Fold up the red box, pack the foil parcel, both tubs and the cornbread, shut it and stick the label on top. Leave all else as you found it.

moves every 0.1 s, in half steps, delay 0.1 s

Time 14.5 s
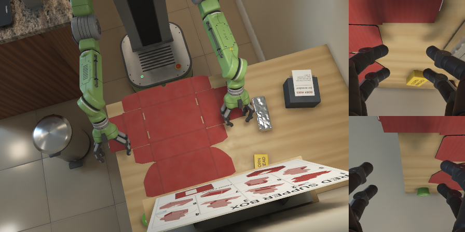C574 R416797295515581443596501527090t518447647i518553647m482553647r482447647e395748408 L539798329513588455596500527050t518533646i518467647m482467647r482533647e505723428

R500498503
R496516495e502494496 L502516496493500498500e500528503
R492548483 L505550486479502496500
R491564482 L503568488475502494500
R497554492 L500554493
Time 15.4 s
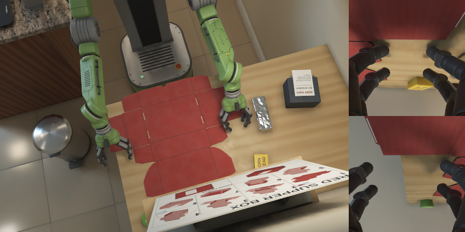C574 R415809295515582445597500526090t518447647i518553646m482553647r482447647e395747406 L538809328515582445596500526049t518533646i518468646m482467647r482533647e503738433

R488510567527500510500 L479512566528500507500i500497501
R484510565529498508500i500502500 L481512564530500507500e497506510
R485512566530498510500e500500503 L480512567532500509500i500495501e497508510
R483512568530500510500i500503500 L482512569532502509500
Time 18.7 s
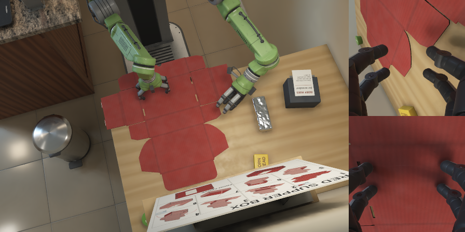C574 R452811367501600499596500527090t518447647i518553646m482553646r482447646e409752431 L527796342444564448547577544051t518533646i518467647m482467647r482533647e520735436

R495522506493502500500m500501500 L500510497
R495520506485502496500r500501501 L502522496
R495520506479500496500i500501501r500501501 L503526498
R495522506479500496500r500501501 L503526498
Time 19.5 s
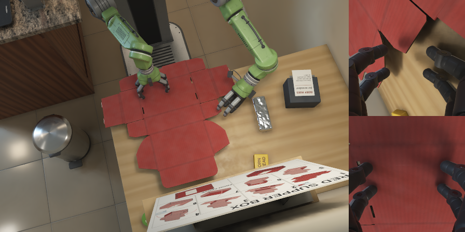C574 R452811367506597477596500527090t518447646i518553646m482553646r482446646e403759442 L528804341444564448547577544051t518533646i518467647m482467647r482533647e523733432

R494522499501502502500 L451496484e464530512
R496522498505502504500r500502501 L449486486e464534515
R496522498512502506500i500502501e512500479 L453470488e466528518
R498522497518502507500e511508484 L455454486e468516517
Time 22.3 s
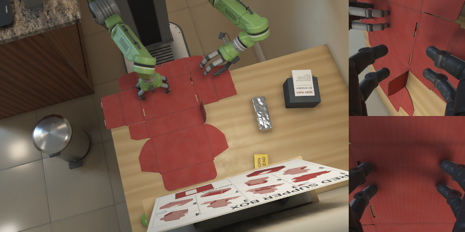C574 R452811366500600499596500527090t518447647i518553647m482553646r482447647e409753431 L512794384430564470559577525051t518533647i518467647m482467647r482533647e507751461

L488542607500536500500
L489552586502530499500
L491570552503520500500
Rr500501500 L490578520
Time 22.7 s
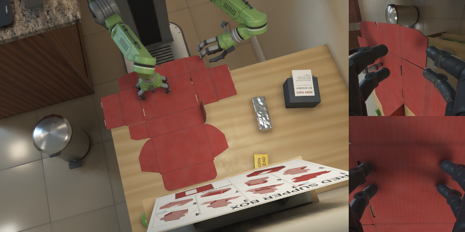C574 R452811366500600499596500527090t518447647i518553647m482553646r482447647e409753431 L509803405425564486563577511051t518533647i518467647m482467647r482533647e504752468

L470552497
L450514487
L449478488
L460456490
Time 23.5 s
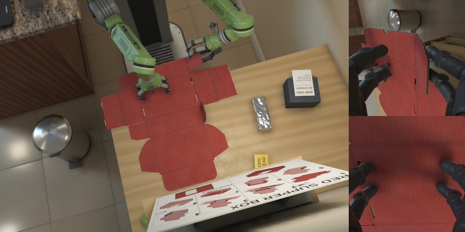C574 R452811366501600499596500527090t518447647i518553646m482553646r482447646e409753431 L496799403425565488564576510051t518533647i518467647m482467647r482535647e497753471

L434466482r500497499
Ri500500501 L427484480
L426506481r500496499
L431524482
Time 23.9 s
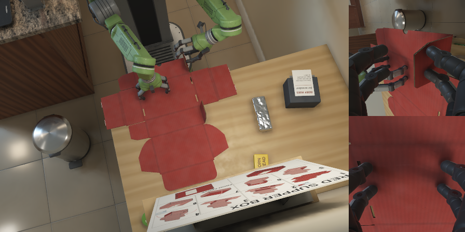C574 R452811366501600499596500527090t518447647i518553646m482553646r482447646e409753431 L482793399425565488564576510051t518533647i518467647m482467647r482534646e492752473

L441544484
L453552488r500498500
L472538493
Lr500501501
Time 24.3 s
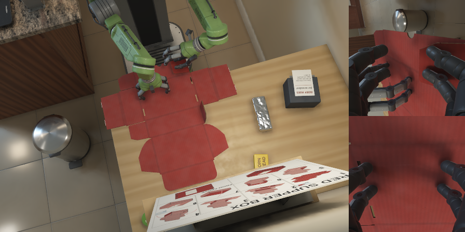C574 R452811366501600499596500527090t518447647i518553646m482553646r482447646e409753431 L471802396424564489563577510051t518533647i518467647m482467647r482531646e489757474

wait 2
Ri500499501 Lr500501500
hold
L500500500
hold
Rr500501501
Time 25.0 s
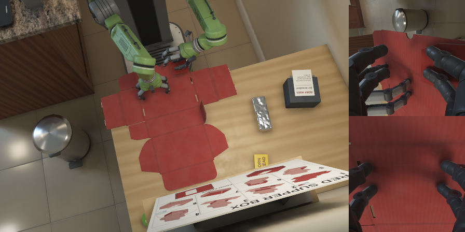C574 R452811366501600499596500527090t518447647i518553646m482553646r482447646e409753431 L470802396424564488563577510050t518533647i518467647m482467647r482533646e489757474

Rr500501502
hold
L503494500
L525462506
L548428511
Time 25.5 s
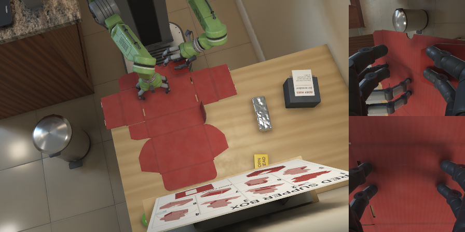C574 R452811366500600499596500527090t518447647i518553647m482553646r482447647e409753431 L471801396424564488563577510050t518533647i518467647m482467647r482533646e489757474

Rr500501501 L564416515
L572426519
L588456521
Rr500501500 L602490523500500500500
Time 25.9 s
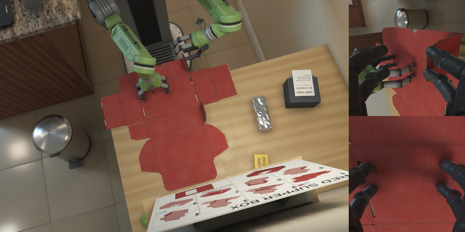C574 R452811366500600499596500527090t518447647i518553647m482553646r482447647e409753431 L485786400424564487563577510050t518533647i518467647m482467647r482533646e492750474

L607518522500496500500
L603536520500492500500
L599550518502488499500
Ri500499502e498508504 L596560515502486499500e547504490
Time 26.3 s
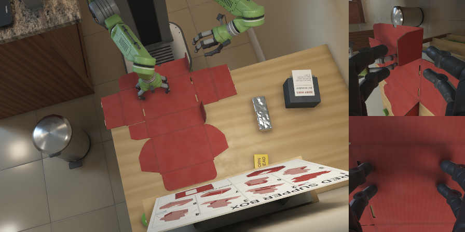C574 R452811366501600499596500527090t518447647i518553646m482553646r482447646e409753431 L507790405424563484562577512050t518533647i518467647m482467647r482533646e500746471

Re500500503 L584564512500486497500
L566570508500488497500
Ri500499501 L536576501
L510576493
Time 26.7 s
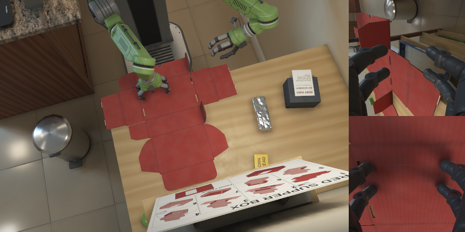C574 R452811366501600499596499527090t518447647i518553647m482553646r482447646e409753431 L523804407426563478561577518050t518533647i518467647m482467647r482533646e510749469

L500548467
L500512447
L499476446
L494450459
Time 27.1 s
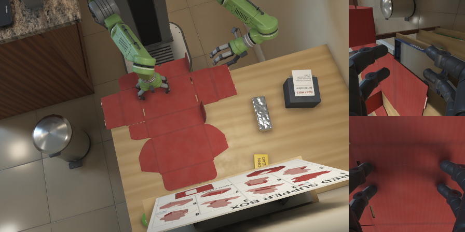C574 R452811366501600499596499527090t518447647i518553647m482553646r482447646e409753431 L523811400426564478561577518050t518533647i518467647m482467647r482533646e514753464

Rr500502501 L485424474499498498500
L475408486
L463406490
Ri500500501 L453410488r500498500
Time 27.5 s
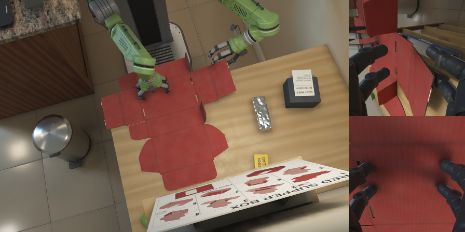C574 R452811366501600499596499527090t518447647i518553647m482553646r482446646e409753431 L520795395427565477562576519050t518533647i518467647m482467647r482535647e512747462

Ri500500501 L441418484r500497500
Ri500500501 L430426480
Ri500501500 L419438478r500496500
Ri500501500 L412450476
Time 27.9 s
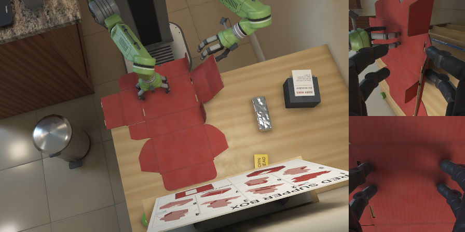C574 R452811366501600499596499527090t518447647i518553647m482553646r482447646e409753431 L507779391427565477562576519050t518533647i518467647m482467647r482535647e505741465

Ri500500499 L406466475
Ri500500501 L402480473r500496499
Ri500500501r500502502 L401498474
L406508475
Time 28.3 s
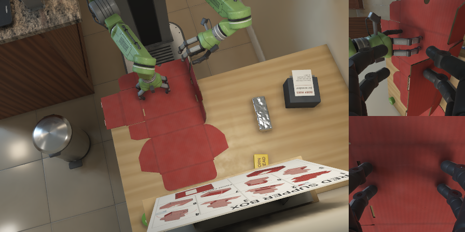C574 R452811366500600499596500527090t518447647i518553646m482553646r482447646e409753431 L488773386427565477562576519050t518533647i518467647m482467647r482533647e497741466

L439510486
Rr500502501
Ri500499501
L502500499r500499500
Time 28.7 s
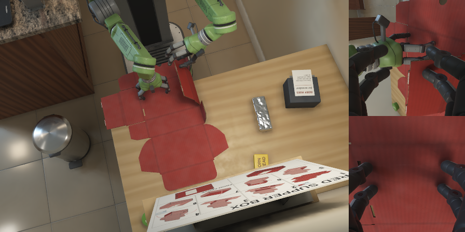C574 R452811366500600499596500527090t518447647i518553646m482554646r482447647e409753431 L478774384427564477562577519050t518533647i518467647m482467647r482531646e492743467

Lr500500501
Rt500503500i500496500m500497500r500503500 L497500502t500503500i500498500m500497500r500503501
Rt500508500i500491500m500491500r500508500 L490498527t500508500i500492500m500492500r500510501
R496518505t500512500i500487500m500487500r500512500 L484498549500500497500t500513500i500487500m500487500r500518500
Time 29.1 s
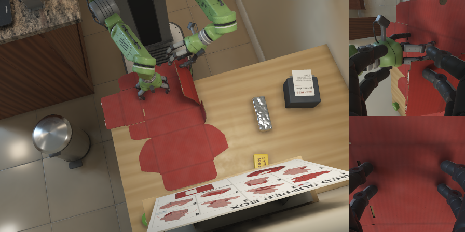C574 R452811366500600499596500527089t518448647i518553646m482553646r482447646e409753431 L478774384427564477561577519052t518534647i518466647m482466647r482532647e492743467

R498498507i500486501m500487501 L481510542505502484500t500517500i500483500m500483500r500525499
R497474502503502498500i500486501m500487501r500513501 L479528516510504467500t500518500i500482500m500481500r500529497
R475454474505502486500t500504500i500488500m500488500r500512500 L478546487516506451500t500518500i500482499m500481500r500522498
R446446445507500472500t500503500i500495500m500495500r500510500 L479558468517506440500r500509500e481508454
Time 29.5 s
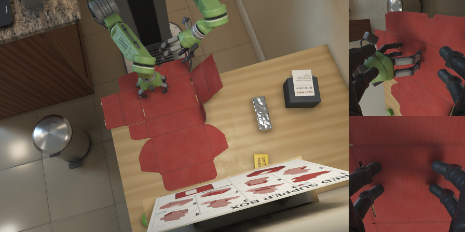C574 R452808366502600500597498526065t518459647i518540647m482540647r482458647e409752431 L474778390438576482573565521091t518554647i518447647m482447647r482560646e488744474

R425454424510502460500t500503500i500495500m500495500r500505500 L483566450518504437500r500500501
R418460411508508454500t500504500i500497500r500504500 L487570442516500435500i500497500r500496501
R424468399506518451500t500505500 L490570440514500439500
R435482394503530450500t500505500 L489572446512500446500
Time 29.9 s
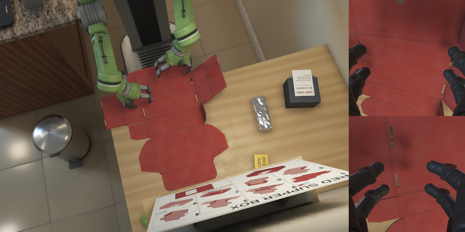C574 R438799350530595506593469521055t518463647i518534647m482534647r482466647e400749422 L473793380477597495594524525110t518563647i518437646m482437647r482564646e484745462

R446488388500538447500t500512498i500482496m500482496r500518496 L496570461507500462500
R452494386499544448500t500502500i500499500m500499500r500501500 L499568478502500479500
R456494385499546448500m500502500 L502558493
R461494394498542451500 L503544500
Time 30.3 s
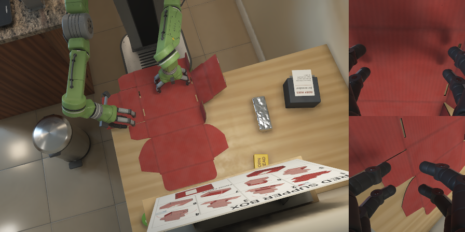C574 R428796325563577495577437497040t518471646i518526645m482526646r482474646e388744408 L472808372500600501597500526110t518563647i518437647m482437647r482563646e478747450

R474496435497528470500 L504534502
R490500477t500499500r500498500 L501528502
Ri500501500 L502526506
Lt500499500
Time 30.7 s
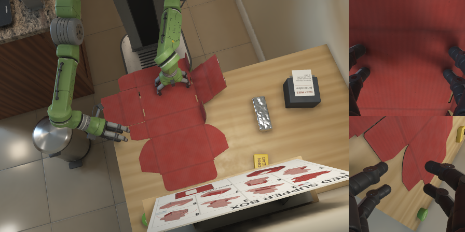C574 R423795313575564483563423486049t518467647i518532646m482532646r482468647e381738399 L472811372500600499597501525111t518564647i518437646m482437647r482564646e478749450

hold
hold
Lm500501500
Lt500498500r500498501
R503500498
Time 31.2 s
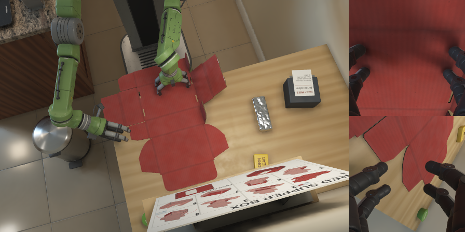C574 R423795313574565483563424486049t518467647i518533646m482532646r482467647e382739399 L472811372500600499597501525111t519564646i518437646m482437646r482564646e478749449

R505502496 Lt500498501
Lt500498501i500501501r500498502
hold
R503500500
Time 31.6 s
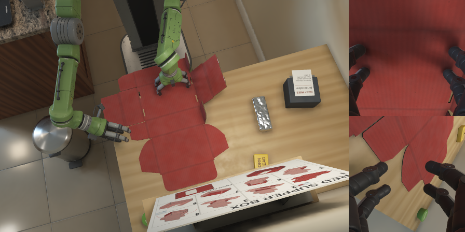C574 R424796313574565483563424486049t518467647i518533646m482532646r482467647e382738398 L472811372500600499597500525111t519564646i518437646m482437646r482564646e478749449

Lt500498501
R503506500 L502526506497498500500r500497501
R502516499 L503526508490498497500t500498501m500501501
R502524499 L503526508484498495500
R502526499500502500500 L502526509479498496500i500502502
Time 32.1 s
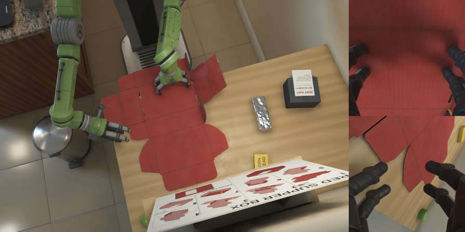C574 R424797313574565483563424486049t518467647i518533646m482532646r482467647e382738398 L472811372501600496597500525111t519563647i518437646m482437646r482564647e478750451

R502526499 L503526508479498496500r500497501
R500528497 L502526506479500496500t499498500
R509522498 L502526506482500496500
R529514506 Lm500502500
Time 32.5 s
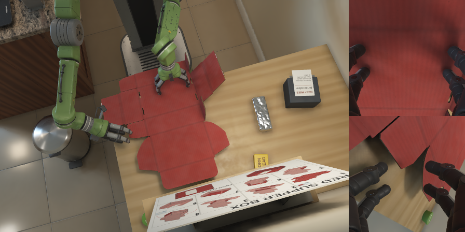C574 R424802313575564483563423486049t518467647i518533646m482532646r482467647e382738396 L472811372505598480597500525111t519563647i518436647m482437647r482564647e478755461

R547504510 Lm500501500
R553496510 L503528500503498500500m500500499
R548482511 L504528499508498501500r500496501
R546464511 L504526499515498504500
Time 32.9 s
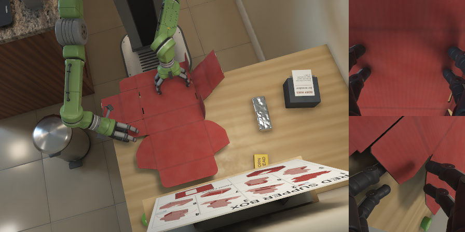C574 R431803315574565482563424486049t518467647i518533646m482532646r482467647e385741399 L472811373506597476597500525111t518563647i518436647m482438647r482564647e478756463

R547452510 L504526499521498504500i500503501m500499500
R554456509 L504526499522498506500t500498500r500496501
R562470513 L503526500522498506500
R569484516 L504526502522500506500
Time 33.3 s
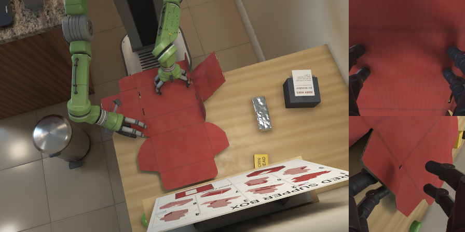C574 R441795317574565482563424486052t518465647i518533646m482532646r482467647e390744404 L472811372503599488597500526110t518562647i518436647m482437646r482564646e478753456

R570500517t500503500 L504526502519500506500
R568518517 Lr500495501
R559536516t500503500 Lt500499501
R550550513 Lt500500501i500504501
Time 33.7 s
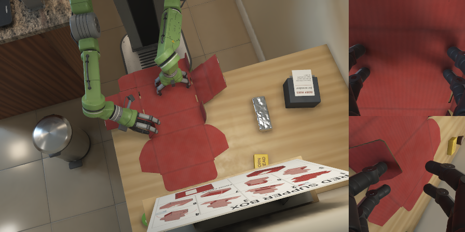C574 R455794321574565482563424486050t518467647i518533646m482532646r482467647e396745407 L472811371500600499597500525110t518562646i518436647m482437646r482564646e478748449

R537550510 Lr500495502
R522538506 Lt501500501
R496500498
R466446491t500499500 Lt501500500
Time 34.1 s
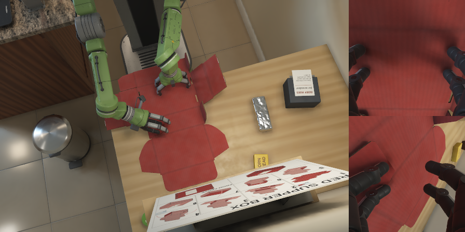C574 R463803323574565483563424486048t518469647i518533646m482532646r482467647e399747407 L472811371500600499597500525110t518562647i518436646m482437646r482564646e478748449

R442412489t500498500 Lt500501500r500495501
R427408492t500498500 L502526509501498502500
R415432506 Li500505501
R401464524502498499500
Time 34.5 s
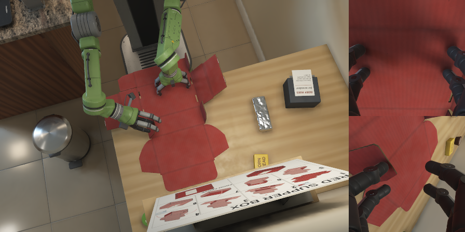C574 R452789321574565482563424486049t518468647i518533646m482532646r482467647e394746409 L472811371500600499597500525110t519562647i518436646m482437646r482563647e478748449

R396494548502492499500 Lt500501500r500494501
R406510568500486500500
R421520584500476500500 Lt500501500
R437528600503468500500 Lt500501500m500500501
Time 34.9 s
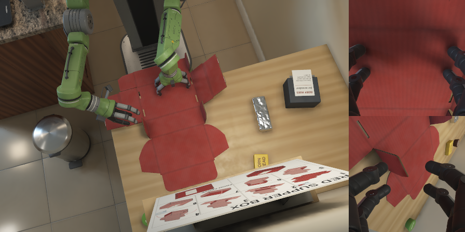C574 R432785330575564485563423489049t518467647i518533646m482532646r482467647e386749416 L472811371500600499597500525110t519563647i518437646m482437646r482564646e478748449

R449532608503462500500
R453534610501460502500 Li500505502
R453534610500460500500 Lr500494502
R454534612502460499500 Lt500502500
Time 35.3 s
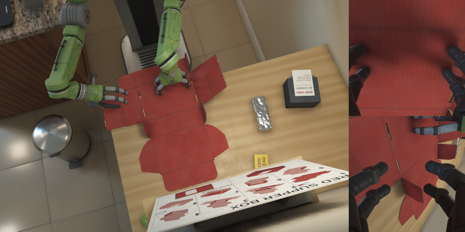C574 R420791352576565503565424504049t518467647i518533646m482532646r482467647e381753426 L472811371500600499597500525110t519563647i518437646m482437647r482563646e478748449

R455538606503462500500 Lr500494502
R460546593503466500500
R473558568503474500500 Lm500499500
R489576536500484500500
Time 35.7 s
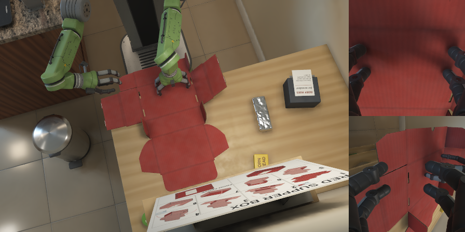C574 R410799374573565522562424519049t518467647i518533646m482532646r482467647e380754435 L472811371500600498597501525110t519563647i518437647m482438647r482563647e478749449

R510572517 Li500504501
R538540511
R552500513501500502500 Lm500499499
R547470512
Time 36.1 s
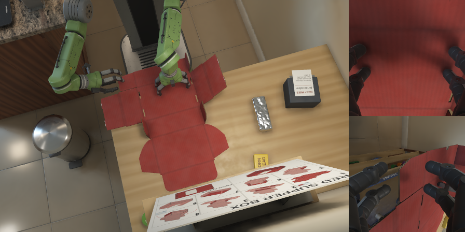C574 R411812380572564527560423524049t518467647i518533646m482532646r482467647e381759437 L472811371500600498597501525111t519564647i518437647m482437647r482563647e478749449

R536450508 Lt499500500r500493501
R532436506
R536434508
R548442511 Lt500499500
